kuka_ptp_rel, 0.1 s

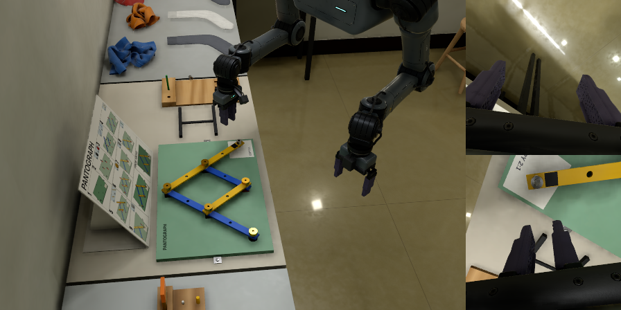R joints -19 2 -9 118 -11 -99 103, 310 -180 122, 0 0 -100, 99 12 0, 26. L joints -31 -3 9 130 14 -99 -23, 242 308 144, 0 0 -100, 0 100 0, 94. Torso joints 553. Base. Camera 1195 891 1220, -48 -56 -67, -76 65 0

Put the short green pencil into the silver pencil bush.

R: PTP_REL {A1 -0.04, A2 -1.58, A3 4.49, A4 0.08, A5 0.11, A6 0.06, A7 -4.88}
